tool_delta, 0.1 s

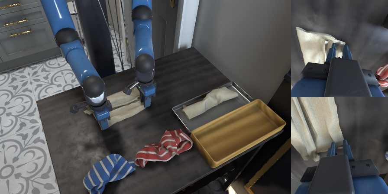R -178 773 522, 0 100 0, 46 0 -89, 23. L -5 773 636, 0 100 0, 46 0 -89, 23. Base. Camera 790, 0 76 65, 100 1 0

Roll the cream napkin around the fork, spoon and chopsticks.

R500500500 L500500501 B500500500
